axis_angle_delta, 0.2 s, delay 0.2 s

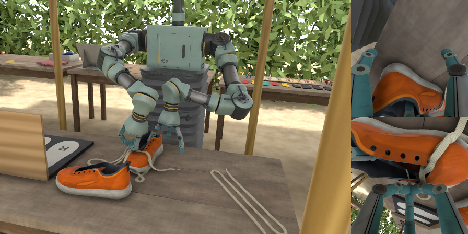R 506 -67 64, -27 -35 -90, 91 -39 -12, 0, tips 0 -6 134, 6 5 134, -6 4 135. L 386 51 37, 5 -7 -100, 38 92 -5, 142, tips 0 81 147, 71 -41 146, -71 -41 147. Base. Camera 1478 313 535, -93 -19 -32, -22 97 5

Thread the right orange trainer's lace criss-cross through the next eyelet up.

right position: -0.1 0.3 -0.2; thumb: 0.0 0.6 -0.4; index: -0.8 -0.6 -0.6; middle: 0.8 -0.4 -0.6
left position: 0.0 -0.1 0.5; rotation: 0.76 0.50 0.42 0.2; thumb: 0.0 0.0 0.0; index: 0.0 0.0 0.0; middle: 0.0 0.1 0.0
base: 0.0 0.0 0.0
